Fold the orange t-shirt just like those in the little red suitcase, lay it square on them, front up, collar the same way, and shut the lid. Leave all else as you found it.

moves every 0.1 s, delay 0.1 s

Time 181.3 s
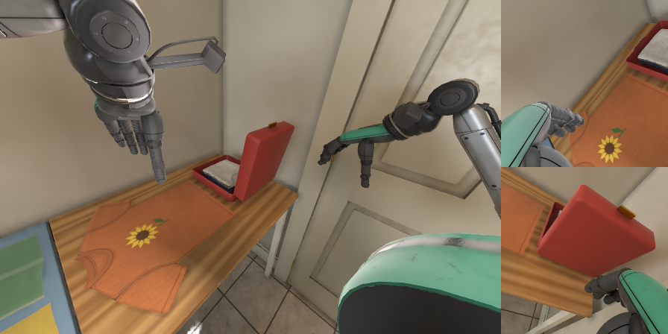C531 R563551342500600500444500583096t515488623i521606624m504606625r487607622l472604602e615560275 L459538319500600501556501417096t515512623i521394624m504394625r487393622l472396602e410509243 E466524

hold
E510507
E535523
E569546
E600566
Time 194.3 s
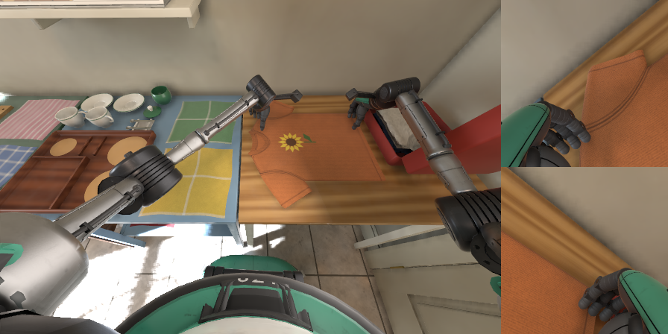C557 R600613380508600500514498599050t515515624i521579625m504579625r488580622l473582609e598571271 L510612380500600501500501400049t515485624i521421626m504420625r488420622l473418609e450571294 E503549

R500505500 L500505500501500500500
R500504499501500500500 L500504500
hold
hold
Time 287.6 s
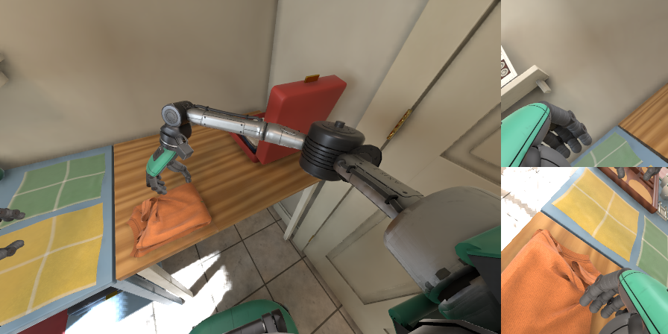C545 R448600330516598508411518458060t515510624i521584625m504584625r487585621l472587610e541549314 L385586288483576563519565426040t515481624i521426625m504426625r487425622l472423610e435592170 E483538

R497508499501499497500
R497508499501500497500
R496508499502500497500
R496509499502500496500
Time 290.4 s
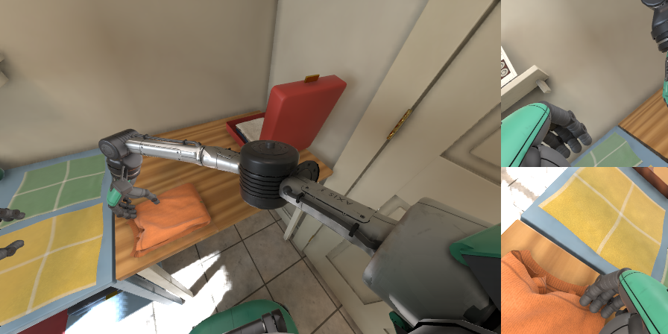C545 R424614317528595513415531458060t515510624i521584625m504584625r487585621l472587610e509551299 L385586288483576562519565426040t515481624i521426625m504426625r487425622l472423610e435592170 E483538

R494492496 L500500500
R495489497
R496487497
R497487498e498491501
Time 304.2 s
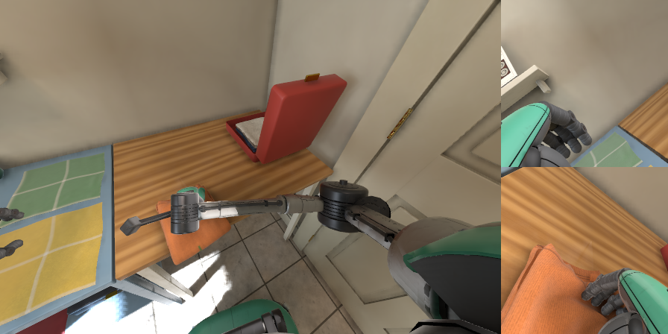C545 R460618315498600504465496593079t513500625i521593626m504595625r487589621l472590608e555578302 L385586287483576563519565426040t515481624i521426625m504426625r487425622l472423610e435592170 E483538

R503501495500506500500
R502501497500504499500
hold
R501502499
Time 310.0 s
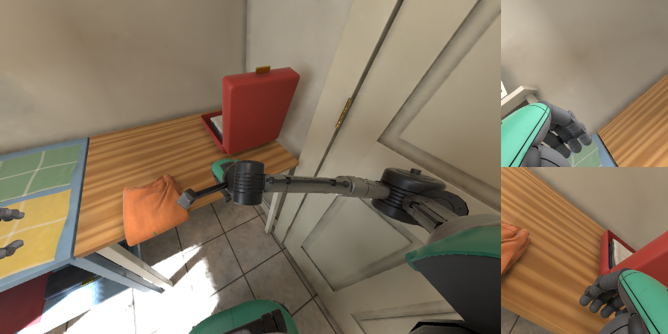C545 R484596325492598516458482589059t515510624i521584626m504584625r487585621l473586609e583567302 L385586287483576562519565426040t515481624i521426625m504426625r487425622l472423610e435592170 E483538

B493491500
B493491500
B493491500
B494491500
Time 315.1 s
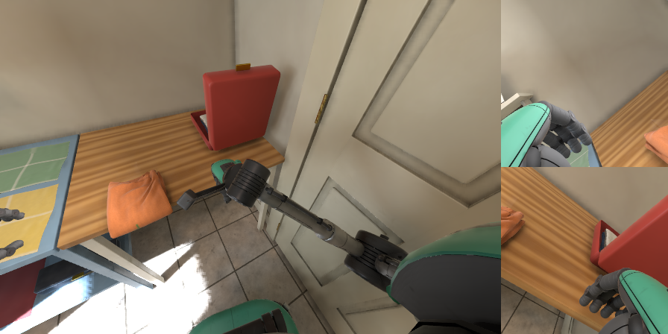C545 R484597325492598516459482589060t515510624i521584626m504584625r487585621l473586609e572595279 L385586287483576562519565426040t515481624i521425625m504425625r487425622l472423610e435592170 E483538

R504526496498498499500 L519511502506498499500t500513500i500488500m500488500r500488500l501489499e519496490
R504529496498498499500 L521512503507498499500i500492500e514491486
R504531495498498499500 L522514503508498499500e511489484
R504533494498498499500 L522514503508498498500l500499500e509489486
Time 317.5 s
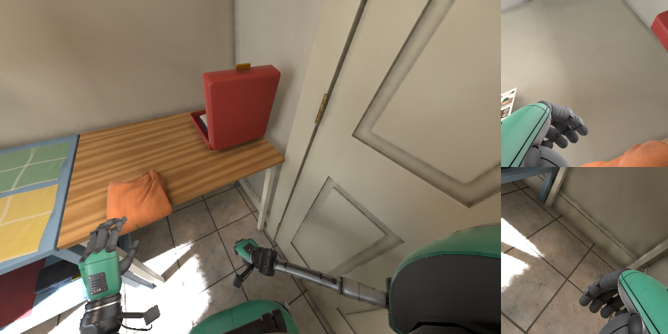C545 R501692304498600493439505579060t515510624i521584626m504584625r487585621l473586609e583599258 L423614299484535592519593468070t514496624i521411625m504411625r487411622l473409609e432590169 E483538

R508530491498498500500 L502505505503501501500
R507528491498498499500 L502505504503501501500
R507526492498499499500 L500504504502501501500
R506522492498499500500 L500503503502501501500
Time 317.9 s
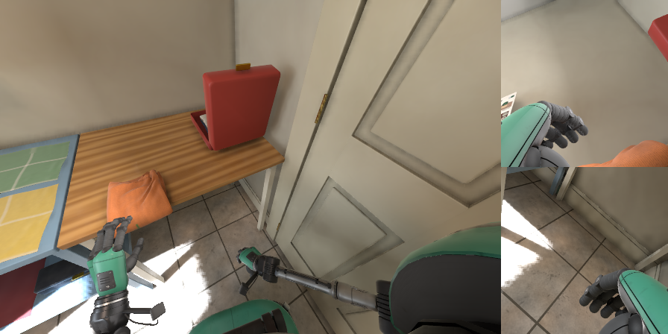C545 R504705300499599489436507576060t515510624i521584626m504584625r487585621l473586609e579601257 L424617301484531594517594472070t514496624i521411625m504411625r487411622l473409609e430592172 E483538

R504513495 L500502502
R501504498 L500500501
hold
hold
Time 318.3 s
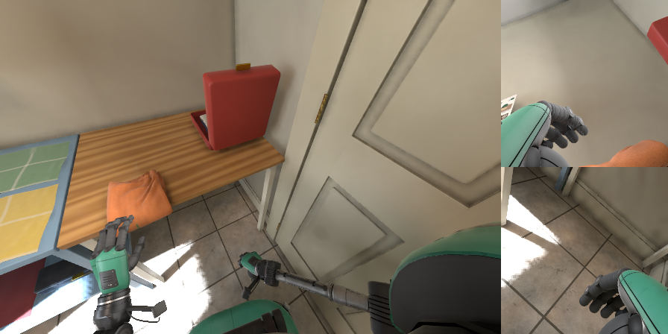C545 R506711297499599488435509576060t515510624i521584626m504584625r487585621l473586609e576602257 L424618302485529594516595473070t514496624i521411625m504411625r487411622l473409609e430593174 E483538

hold
L501502501501500501500
L503504502502500501500
L503505502503500502500
L502505502503500502500
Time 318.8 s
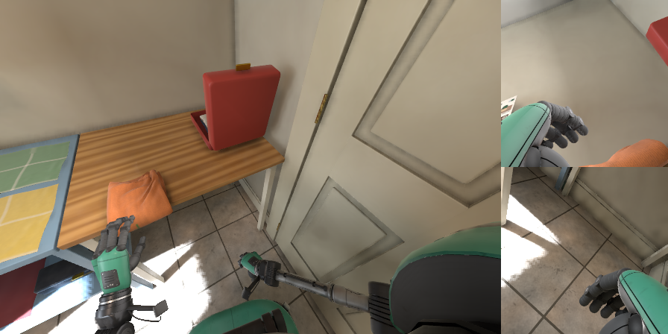C545 R506711297499599488435509576060t515510624i521584626m504584625r487585621l473586609e576602257 L424618302485528595515596474070t514496624i521411625m504411625r487411622l473409609e430594175 E483538

L502505503503500502500
L501505504503500501500
L501504504503500502500
L501504504503500502500
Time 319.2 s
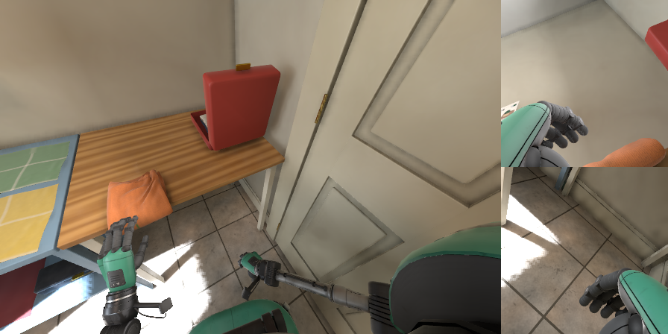C545 R506711297499599488435509576060t515510624i521584626m504584625r487585621l473586609e576602257 L425620304484523596512597479070t514496624i521411625m504411625r487411622l473409609e430596178 E483538

L500503505503500502500
L499502506503501501500
L499501506
L498501506
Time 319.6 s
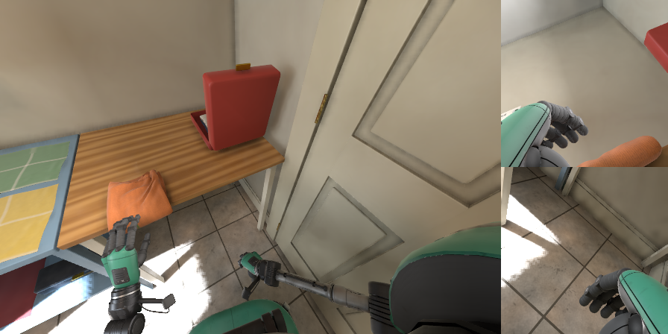C545 R506711297499599488435509576060t515510624i521584626m504584625r487585621l473586609e576602257 L425621306484518597510598483070t514496624i521411625m504411625r487411622l473409609e429597182 E483538

L498500506
L498500505
L498500505
L498500505
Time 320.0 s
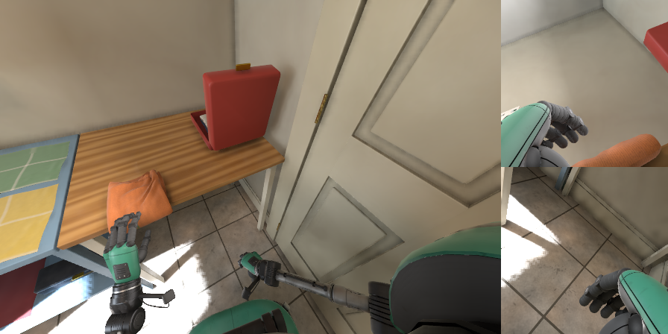C545 R506711297499599488435509576060t515510624i521584626m504584625r487585621l473586609e576602257 L424622308484518597510598484070t514496624i521411625m504411625r487411622l473409609e429598184 E483538

L497500505
L497500505
L497500505
L497500505
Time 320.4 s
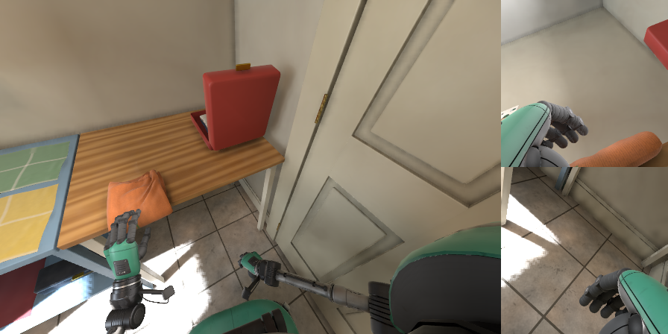C545 R506711297499599488435509576060t515510624i521584626m504584625r487585621l473586609e576602257 L423622310484518597510598484070t514496624i521411625m504411625r487411622l473409609e429599186 E483538

L497500505
L497499505
L498499504
hold
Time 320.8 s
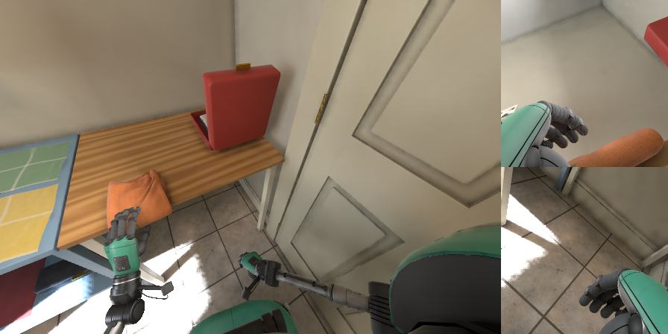C545 R506711297499599488435509576060t515510624i521584626m504584625r487585621l473586609e576602257 L422622313484518597510598484070t514496624i521411625m504411625r487411622l473409609e428599188 E483538

hold
L500500500
hold
L500499500500499501500t501499500i500501500r500502500l500502500
L500498500t501491500i500505500m500502500
L500498500t500498500i500503500
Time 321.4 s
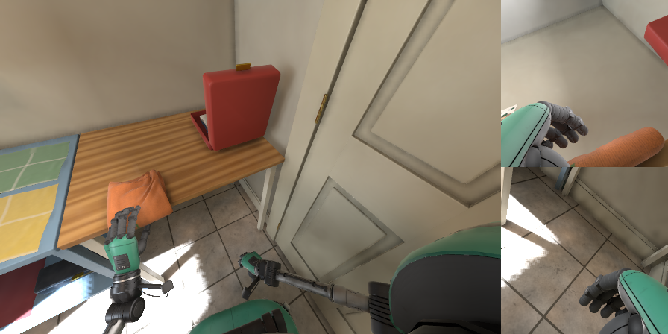C545 R506711297499599488435509576060t515510624i521584626m504584625r487585621l473586609e576602257 L422622313483518597509598484070t515496624i521411625m504411625r487411622l473410609e428600188 E483538

L499498500t500499500i500501500m500501500r500504500l499501499
L499498500t500491500i500506500m500504500r500506500l499502499
L500497500t500498500i500503500m500502500r500502500l499496499
Lt500496500i500505500m500505500r500505500l499498499
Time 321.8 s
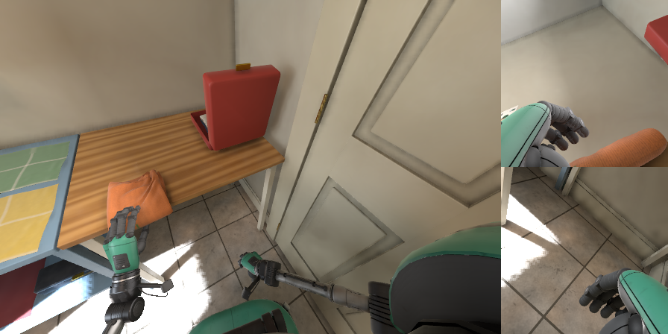C545 R506711297499599488435509576060t515510624i521584626m504584625r487585621l473586609e576602257 L421621313483518597509598484063t515491625i521415625m504413625r487415622l473416611e428599188 E483538

L500498500t500498500i500504500m500505500r500504500l500501499
L500498500t500496500i500505500m500505500r500505500l500508500
L500498500i500505500m500505500r500505500l500503499
L500498499t500496500i500505500m500505500r500505500l500503500
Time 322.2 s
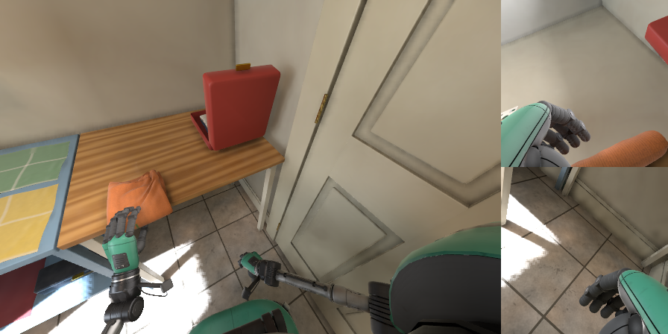C545 R506711297499599488435509576060t515510624i521584626m504584625r487585621l473586609e576602257 L421620313483518597509598484051t515486625i521421625m504419625r487420622l473417610e428599188 E483538

L500497499t500496500i500505500m500505500r500505500l500504500
L500497500t500496500i500505500m500505500r500505500l500505500
Lt500496500i500504500m500505500r500504500l500504500
L500498500t500495500i500505500m500505500r500505500l500504500
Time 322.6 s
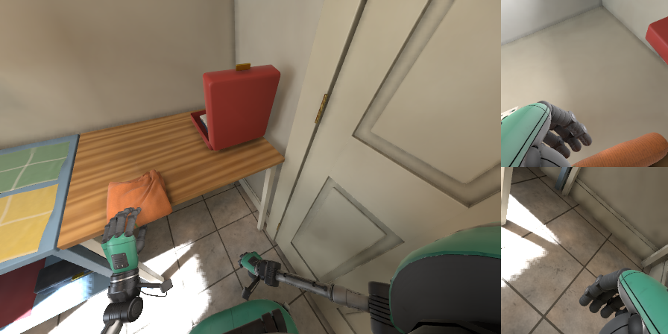C545 R506711297499599488435509576060t515510624i521584626m504584625r487585621l473586609e576602257 L422619313483518597509598484041t515482625i521427625m504425625r487426622l473422609e428599187 E483538

L500497500t500495500m500505500r500504500l500505500
Lt500495500i500505500m500505500r500505500
L499498501t500495500i500504500m500505500r500504500l500505500
L499498501t500495500i500505500m500505500r500505500l500505500
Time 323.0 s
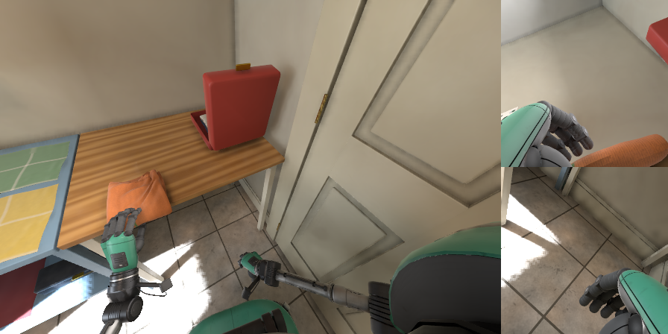C545 R506711297499599488435509576060t515510624i521584626m504584625r487585621l473586609e576602257 L421618313483518597509598484030t515477625i521432625m504431625r487432622l472428609e428599187 E483538

L499497501t500495500i500504500m500505500l500505500
L499498501t500494500i500505500m500506500r500505500l500505500
Lt500495500i500504500l500505500
L500499502t499494500i500505500m500506500r500505500l500505500
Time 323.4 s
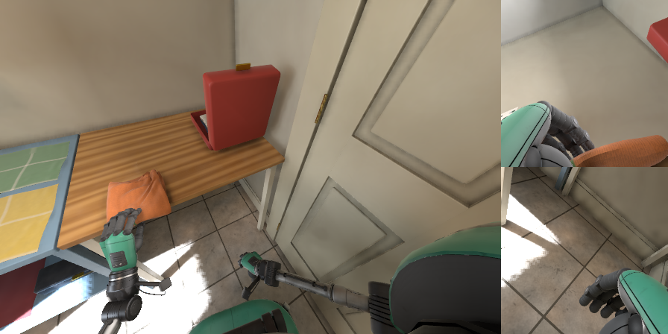C545 R506711297499599488435509576060t515510624i521584626m504584625r487585621l473586609e576602257 L421618314483518597509598484018t516471625i521438625m504437626r487437622l472433609e428599187 E483538

Lt499494500r500504500l500505500
L500500501t501486495i499507497m500504498r500507500l500508500
L499500501t503473489i499514495m501508497r500507500l500508500
Lt504467483i499519492m501510495r500506500l500507500
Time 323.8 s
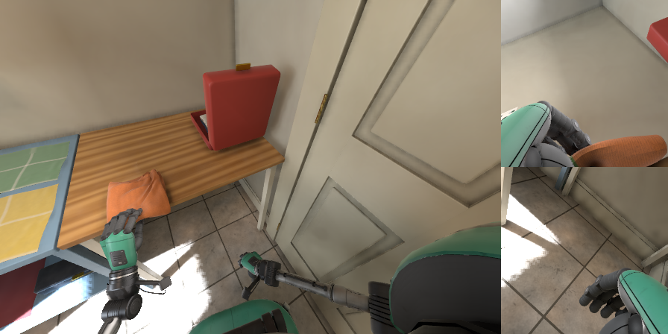C545 R506711297499599488435509576060t515510624i521584626m504584625r487585621l473586609e576602257 L421618314483518597509598484005t515463624i521443625m504443625r487443622l472440609e428599187 E483538

Li499517493
hold
L500500500
Li500517492m500510496r500502499
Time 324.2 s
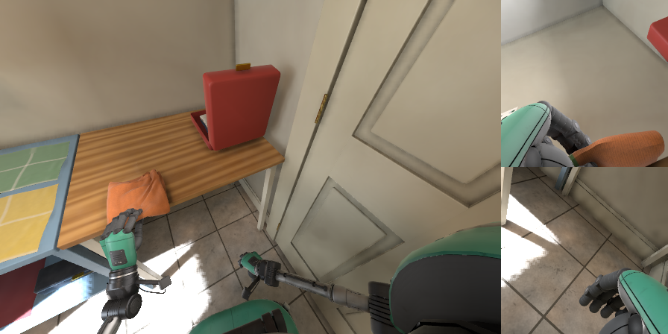C545 R506711297499599488435509576060t515510624i521584626m504584625r487585621l473586609e576602257 L421617314483518597509598484001t515461623i520445625m505444625r487448622l472447609e428599188 E483538

hold
Lt505469484i500518492
Ll501501500
hold
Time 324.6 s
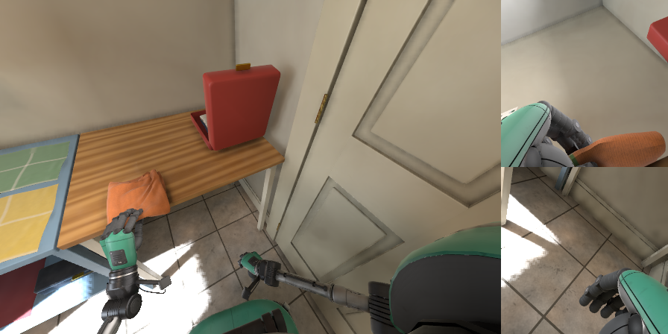C545 R506711297499599488435509576060t515510624i521584626m504584625r487585621l473586609e576602257 L421618314483518597509598484001t516461623i522445625m504444625r487448622l472447609e428599188 E483538

hold
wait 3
Le505501499
Le517504498
Le527506498
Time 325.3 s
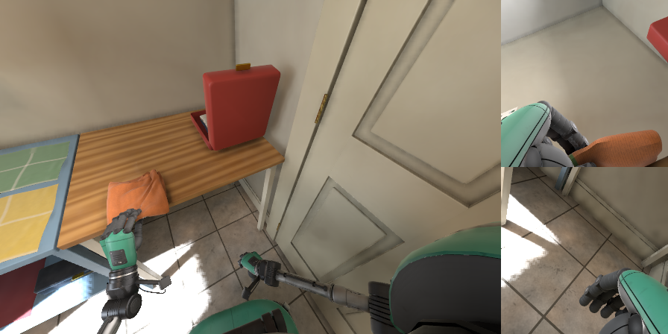C545 R506711297499599488435509576060t515510624i521584626m504584625r487585621l473586609e576602257 L421618314483518597509598484001t514461623i518444625m504445625r487449622l473448609e429599188 E483538

L500499500e530506500
Le530505502
Le530504503
L500498500499500499500e525503502
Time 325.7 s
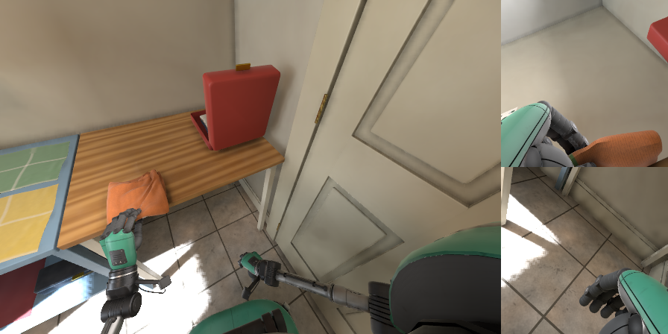C545 R506711297499599488435509576060t515510624i521584626m504584625r487585621l473586609e576602257 L421617315483518597509598484001t514461623i518444625m504445625r487449622l473448609e440602187 E483538

L500493500497500498500e516500498
L499490501496500498500e508498494
L499488501496500497500
R500500500 L499488502495500497500
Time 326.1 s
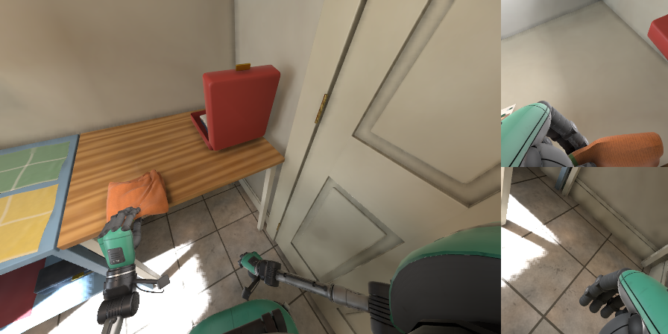C545 R506711297499599488435509576060t515510624i521584626m504584625r487585621l473586609e576602257 L421615315483522596511597480001t514461623i518444625m504445625r487449622l473448609e448602187 E483538

L499486503495500497500
L498486503494500497500
L498485503494500496500
L498484503494500496500
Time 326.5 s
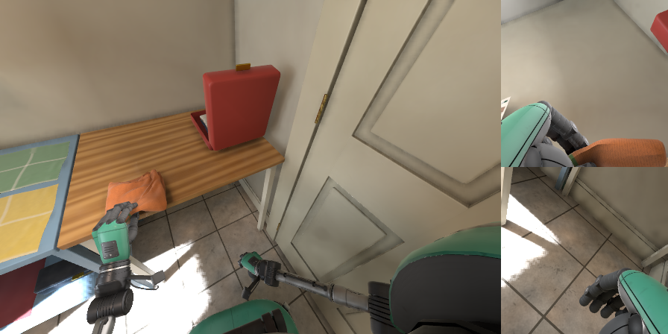C545 R506711297499599488435509576060t515510624i521584626m504584625r487585621l473586609e576602257 L420611316485530594515595473001t514461623i518445625m504445625r487449622l473448609e448601184 E483538

L498483503494500496500
L498483504493500496500
L497482504493500496500
L497481505493500496500
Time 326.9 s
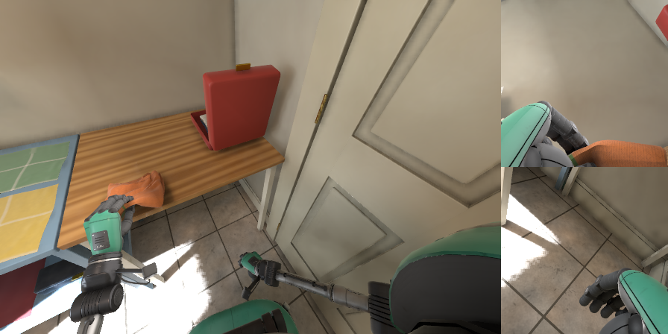C545 R506711297499599488435509576060t515510624i521584626m504584625r487585621l473586609e576602257 L419604317487539591521591464001t514461623i518445625m504445625r487449622l473448609e448601183 E483538

L496481507493500496500
L495480508492500495500
L495480509492500495500
L495479510492500495500
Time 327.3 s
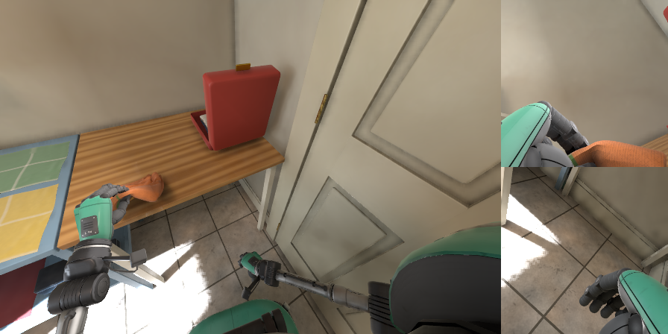C545 R506711297499599488435509576060t515510624i521584626m504584625r487585621l473586609e576602257 L418597320490549586526585454001t514461623i518445625m504445625r487449622l473448609e447601185 E483538

L494479511492500496500
L494479511492500496500
L494480511492500495500e481504522
L494480511492500495500t505468484e473502523
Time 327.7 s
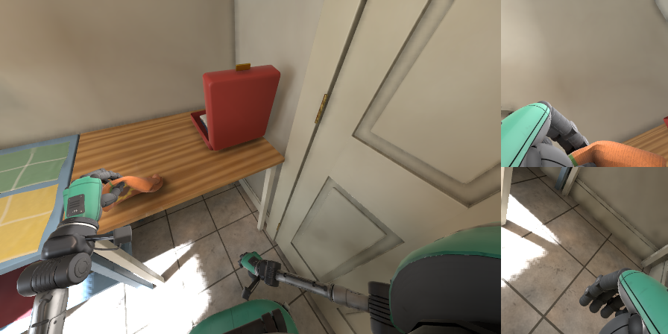C545 R506711297499599488435509576060t515510624i521584626m504584625r487585621l473586609e576602257 L415589324493560580532577445001t514461623i518445625m504445625r487449622l473448609e444604193 E483538

L493480511491500495500e468500523
L493481510491500495500e471498526
L494482510492500496500r500502500e476498528
L495483510492500496500i502518493m501510496
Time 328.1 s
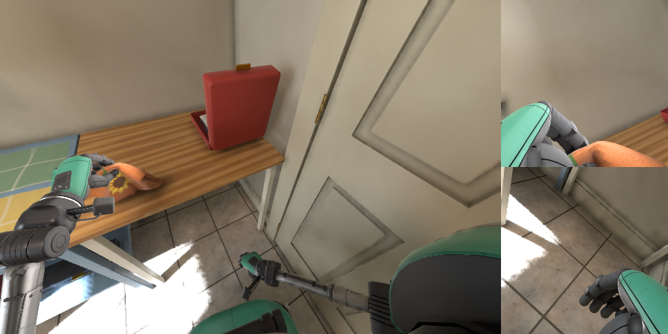C545 R506711297499599488435509576060t515510624i521584626m504584625r487585621l473586609e576602257 L413581328498569572537567436001t514461623i518445625m504445625r487449622l473448609e433604203 E483538

L495483511492500495500
L494483511492500495500i500519492
L494485510492500496500t503467483i494517492m500511495l500501500
L494484509492500496500i495518492
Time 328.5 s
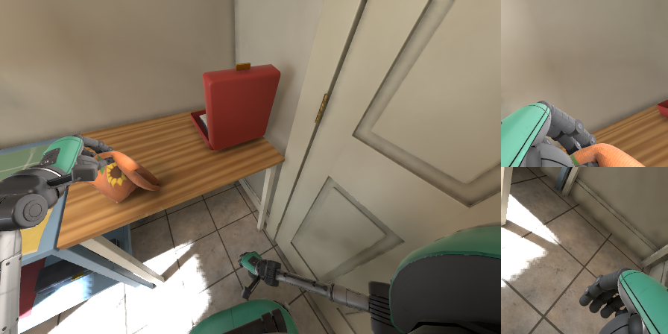C545 R506711297499599488435509576060t515510624i521584626m504584625r487585621l473586609e576602257 L411575332503577563542557429001t516461624i525446625m505444626r487450622l473448609e425602216 E483538

L495484509492500496500m500511495r501501500
L495484509492500496500
L495485509492500496500
L495484508493500496500l500501500
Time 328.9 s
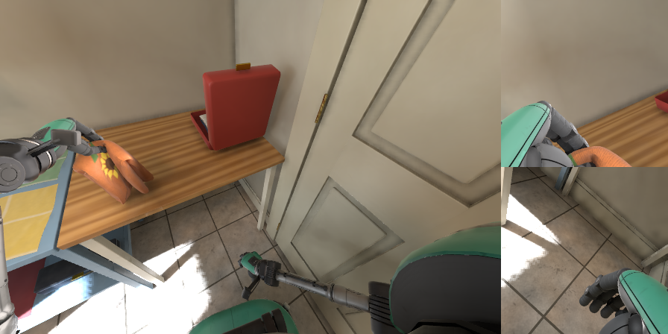C545 R506711297499599488435509576060t515510624i521584626m504584625r487585621l473586609e576602257 L409569336508584554545546423000t513460623i517445625m504445625r488451622l473449609e420598229 E483538

L495484507493500496500
L496485507493500496500
L496485507493500496500i503519491
L496485507494500496500
